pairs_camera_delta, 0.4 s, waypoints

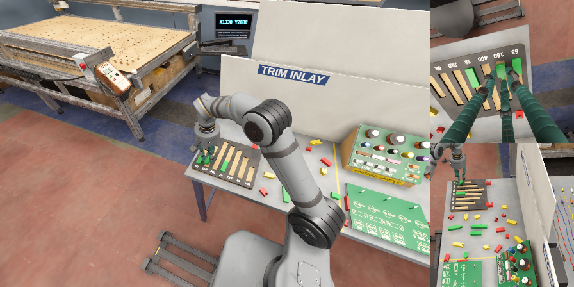R -34 67 770, -1 65 76, -99 11 -11, 27. Base. Camera 680, 0 -64 -77

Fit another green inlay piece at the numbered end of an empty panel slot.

position x=+0 y=+1 z=+2 rotation rx=-0.5 ry=+0.6 rz=+0.8 grip=-3 | base forward=+0 left=+1 turn_left=+0.0
